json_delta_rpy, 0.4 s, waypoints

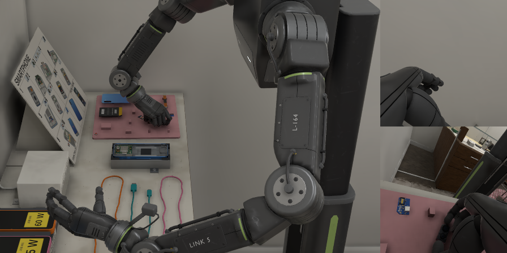R 279 -448 4, -16 -19 -97, -84 54 3, 19, tips 14 17 90, 14 60 92, 5 36 62, -8 34 56, -18 33 50. L 511 270 249, 30 -94 17, -91 -34 -23, 81, tips 13 10 103, 18 -89 104, 3 -89 105, -11 -90 102, -24 -88 86. Base. Camera 450 1328 971, -13 -87 -48, -99 14 3

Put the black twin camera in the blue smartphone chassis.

{"right": {"position": {"x": -0.7, "y": 0.2, "z": -0.8}, "rotation": {"roll": 0.1, "pitch": 0.2, "yaw": 0.0}, "grip": 0.13, "thumb": {"thumb_x": 0.2, "thumb_y": 4.5, "thumb_z": 0.2}, "index": {"index_x": 0.6, "index_y": -8.0, "index_z": 0.1}, "middle": {"middle_x": 0.3, "middle_y": 0.0, "middle_z": -0.8}, "ring": {"ring_x": 0.0, "ring_y": 0.0, "ring_z": 0.1}, "little": {"little_x": 0.2, "little_y": 0.0, "little_z": 0.1}}, "left": {"position": {"x": 0.1, "y": -0.4, "z": 0.1}}, "base": {"forward": -0.1, "left": -0.1, "turn_left": 0.0}}
